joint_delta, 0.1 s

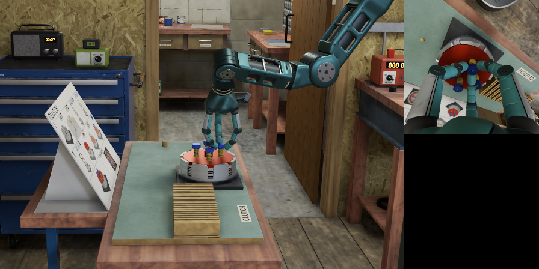R joints -18 29 73 -41 -106 -90, 527 73 122, 0 1 -100, -12 99 1, 19, tips 0 -17 152, 17 10 152, -15 9 152. Torso joints 839. Base. Camera 555 1655 597, 1 -96 -27, -100 -2 2

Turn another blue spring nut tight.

R499450585520614305501t500499500i501501500m499501500 B500500500
